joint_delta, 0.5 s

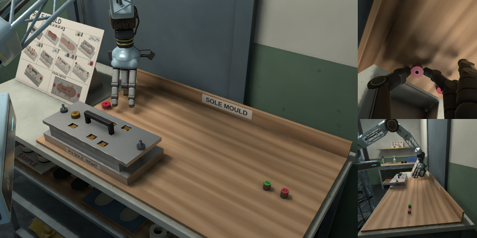R joints -30 60 34 86 -42 47 -165, 526 595 50, 0 0 -100, -41 -91 0, 26, tips 0 -27 175, 30 106 172, 0 23 177, -30 104 172. Torso joints 599. Base. Camera 314 -640 729, 26 79 -55, 95 -32 0

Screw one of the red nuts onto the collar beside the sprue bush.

R550384531644519480523485t500522492i500494503m500466484r500492504 B500500500
